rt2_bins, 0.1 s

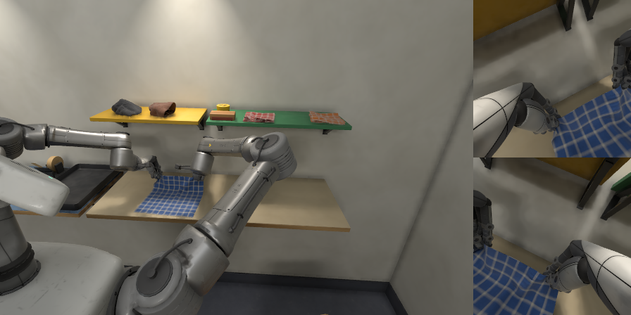R 751 -138 72, 30 23 -93, 95 -1 30, 0, tips 19 54 132, 28 59 137, 6 47 131, -12 51 132. L 753 40 72, 29 -21 -93, -95 1 -30, 0, tips 19 -51 134, 27 -59 137, 5 -49 134, -11 -51 132. Base. Camera -194 -364 622, 91 4 -42, 5 -100 2

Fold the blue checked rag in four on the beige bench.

0 123 128 130 129 130 128 255 128 128 128 128 128 128 128 128 128 128 128 128 123 128 130 127 130 128 255 128 128 128 128 128 128 128 128 128 128 128 128 128 128 128
